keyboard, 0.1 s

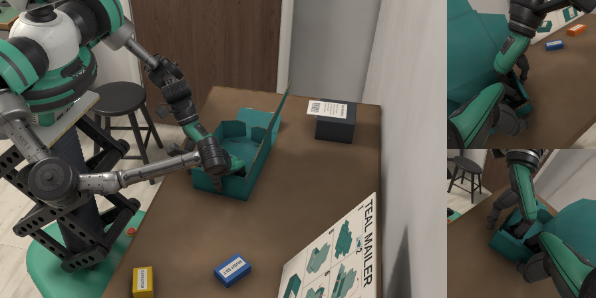R -22 832 874, -1 100 -1, 33 1 94, 7, tips 17 41 121, 23 63 126, 4 64 125, -12 64 121, -27 62 109. L -90 827 928, -22 95 -24, -90 -10 43, 21, tips 16 -29 124, 21 -65 126, 4 -65 125, -13 -66 122, -27 -68 109. Base. Camera 861, -1 63 78, 100 2 0

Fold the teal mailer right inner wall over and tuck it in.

R> x7 L> a2 f2 s4
